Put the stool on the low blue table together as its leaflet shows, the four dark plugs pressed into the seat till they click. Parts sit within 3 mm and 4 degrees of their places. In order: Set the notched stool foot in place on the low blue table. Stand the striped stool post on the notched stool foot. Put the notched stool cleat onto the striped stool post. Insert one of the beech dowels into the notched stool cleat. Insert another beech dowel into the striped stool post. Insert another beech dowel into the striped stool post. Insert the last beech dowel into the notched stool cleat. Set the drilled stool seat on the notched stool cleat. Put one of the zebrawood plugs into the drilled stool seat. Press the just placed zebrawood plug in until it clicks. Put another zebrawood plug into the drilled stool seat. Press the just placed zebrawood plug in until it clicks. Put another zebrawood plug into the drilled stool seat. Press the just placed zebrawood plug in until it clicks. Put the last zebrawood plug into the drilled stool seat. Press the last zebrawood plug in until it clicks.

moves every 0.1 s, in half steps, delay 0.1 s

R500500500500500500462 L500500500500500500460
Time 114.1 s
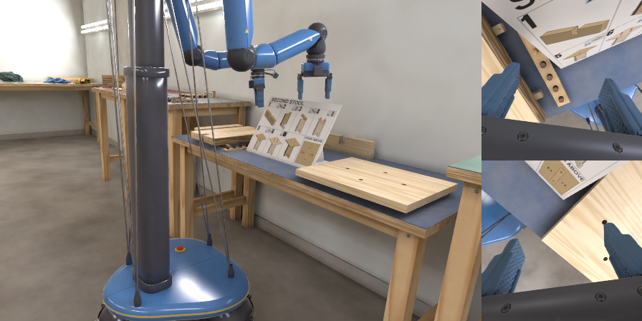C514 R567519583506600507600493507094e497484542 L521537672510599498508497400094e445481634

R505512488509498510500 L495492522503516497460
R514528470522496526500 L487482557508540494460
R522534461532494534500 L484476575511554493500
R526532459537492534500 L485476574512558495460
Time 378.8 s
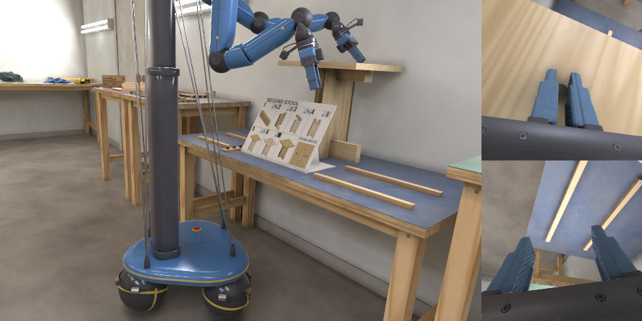C514 R562508549528595487534503594067e478486584 L626481635555573460441500419014e515443668

L503504504502500501514
L503500504
L503488504
L503476504
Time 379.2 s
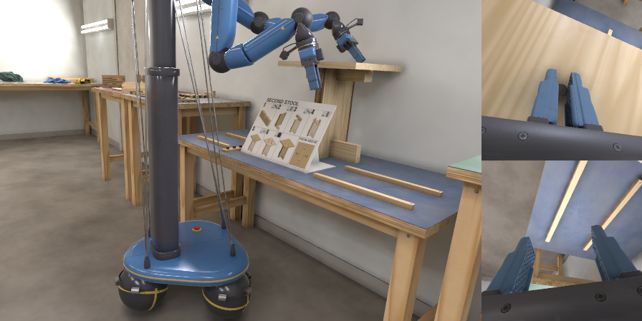C514 R562508549528595487534503594067e478486584 L627480635555573460441500419028e515442668

L497474505
L492480507
L493488505
hold
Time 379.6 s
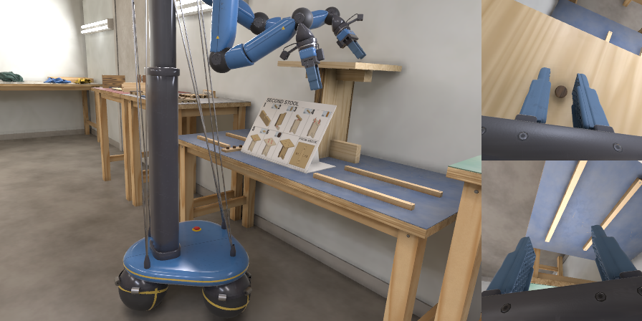C514 R562508549528595487534503594067e478486584 L626476636555573460441501419028e515443669

hold
hold
hold
hold
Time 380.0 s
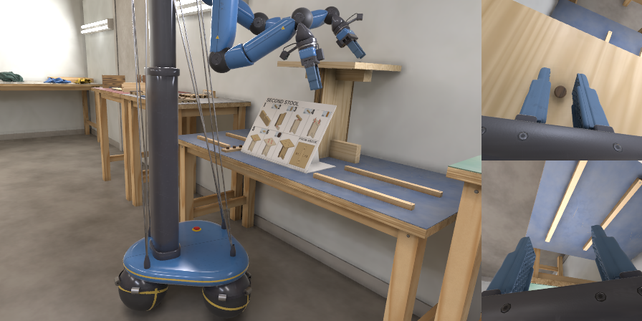C514 R562508549528595487534503594067e478486584 L626476636555573460441501419028e515443669

hold
hold
hold
hold
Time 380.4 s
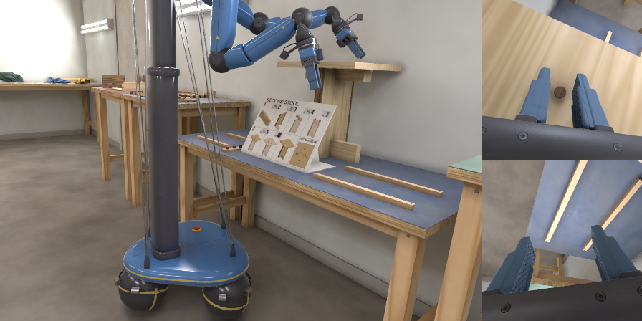C514 R562508549528595487534503594067e478486584 L626476636555573460441501419028e515443669

hold
L500500500500500500472
hold
hold
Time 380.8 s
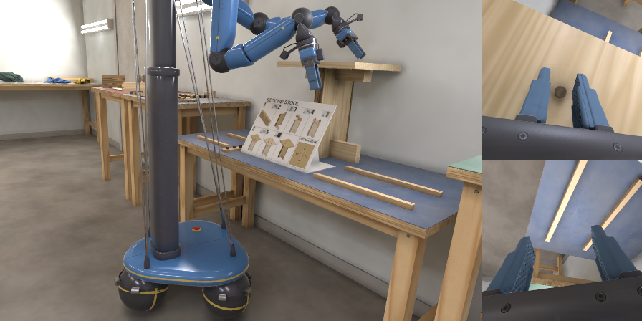C514 R562508549528595487534503594067e478486584 L626476636555573460441501419021e515443669

hold
hold
hold
hold
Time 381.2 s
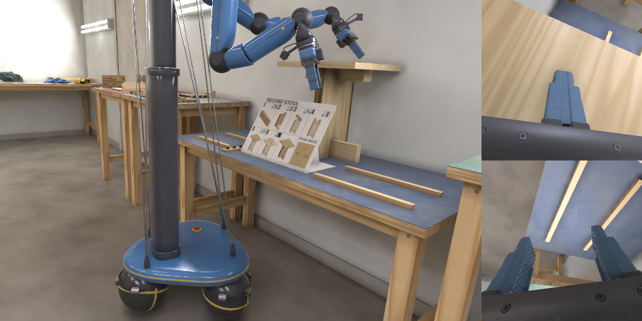C514 R562508549528595487534503594067e478486584 L626476636555573460441501419000e515443669

L500502500
L500508500
L498510499
L498510499
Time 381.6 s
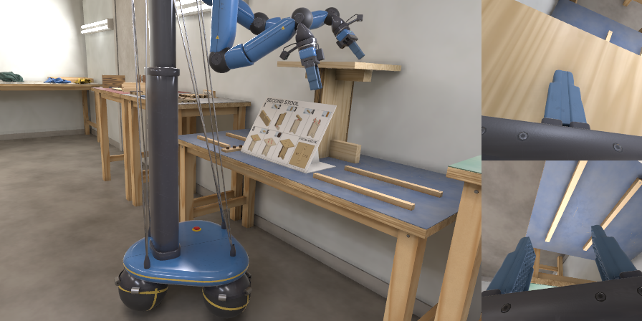C514 R562508549528595487534503594067e478486584 L626477636555573460441501419000e515443669

L501510498
L501512498
L498510499
L498512499
